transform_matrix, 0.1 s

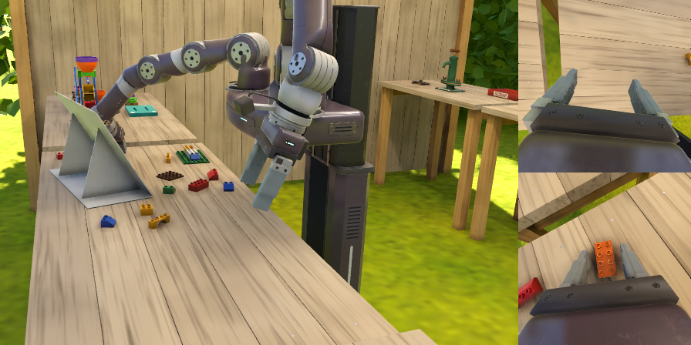R 415 -681 27, -22 -68 -70, -95 31 0, 55. L 262 495 244, 37 -13 -92, -10 -99 10, 94. Base. Camera 546 1332 543, -31 -90 -29, -95 32 3
right matrix: -0.216 -0.951 -0.223 0.415 -0.664 0.311 -0.680 -0.681 0.716 0.001 -0.698 0.027; gripper: 0.055
left matrix: 0.924 -0.100 0.369 0.262 -0.055 -0.990 -0.133 0.495 0.378 0.102 -0.920 0.244; gripper: 0.094
base: 0.000 0.000 0.000

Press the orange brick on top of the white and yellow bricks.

right matrix: -0.216 -0.951 -0.221 0.416 -0.663 0.309 -0.681 -0.682 0.716 -0.001 -0.698 0.027
left matrix: 0.924 -0.100 0.369 0.262 -0.055 -0.990 -0.132 0.495 0.379 0.102 -0.920 0.244
